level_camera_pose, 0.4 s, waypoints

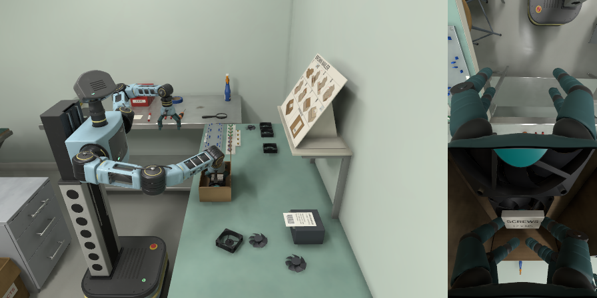R -55 854 1267, 1 82 57, -100 0 2, 53, tips 19 -34 131, 19 36 131, -19 13 127, -19 -12 127. L -340 753 1622, 0 100 0, -100 0 2, 95, tips 19 56 131, 19 -55 131, -19 -56 131, -19 55 131. Base. Camera 1698, -1 49 87, 100 3 0
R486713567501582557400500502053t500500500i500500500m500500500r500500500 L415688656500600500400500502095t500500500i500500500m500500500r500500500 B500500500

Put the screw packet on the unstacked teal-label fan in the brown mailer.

R486713567501582557400500502059t500496500i500504500m500502500r500498500 L415688656500600500400500502066t500484500i500515500m500517500r500483500
